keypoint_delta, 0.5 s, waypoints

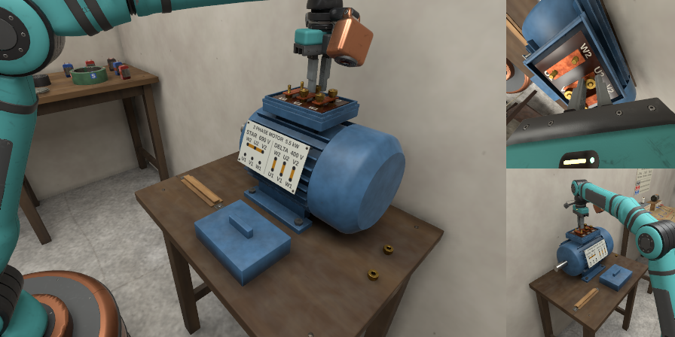R 147 180 666, 0 100 0, 93 0 37, 18. Base. Camera 489, -1 52 86, 100 1 0

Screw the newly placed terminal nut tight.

R501500501521500530476500471 B500500500
